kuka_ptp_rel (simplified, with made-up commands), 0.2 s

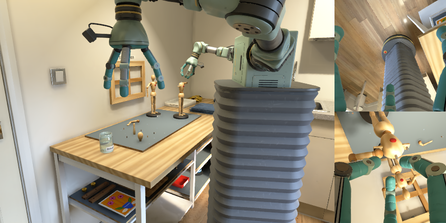R joints 88 99 -76 74 -106 99 88, 349 -696 339, 42 13 -90, 71 57 41, 34, tips 0 -25 146, 22 13 146, -22 13 146. L joints 121 67 -105 88 -126 131 -52, 455 472 407, 0 1 -100, 91 -42 -1, 142, tips 0 82 147, 71 -41 147, -71 -41 147. Torso joints 485. Base. Camera 310 989 475, 10 -96 -24, -99 -11 0

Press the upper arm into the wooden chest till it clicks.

R: PTP_REL {A1 0.29, A2 -6.89, A3 3.37, A4 -5.55, A5 -19.44, A6 15.62, A7 -19.60}
L: PTP_REL {A1 0.06, A2 0.07, A3 0.00, A4 0.10, A5 -0.02, A6 0.04, A7 0.02}
